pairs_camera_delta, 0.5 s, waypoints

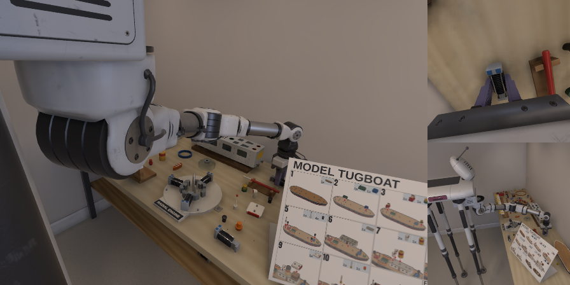R 276 163 871, -7 91 41, -71 24 -66, 27. Base. Camera 501, 8 -91 -41

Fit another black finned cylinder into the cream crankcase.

position x=+2 y=-72 z=-36 grip=-9
